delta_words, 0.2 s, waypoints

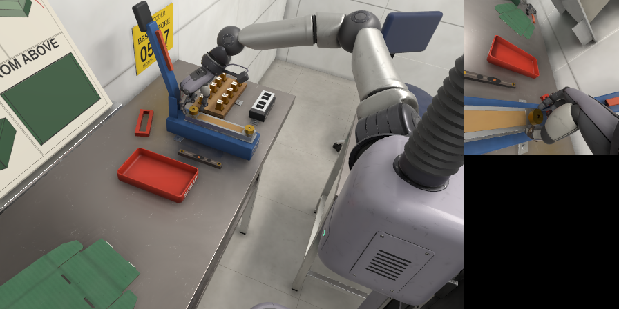R -45 566 752, 0 100 0, -90 0 -43, 21, tips 12 16 104, 13 63 105, 5 36 62, -9 34 55. Base. Camera 645, 7 69 72, 99 -10 0

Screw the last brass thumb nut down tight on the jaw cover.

R right 0 ccw 39 open 1t500500500i500500500m500500500r500500500 B500500500
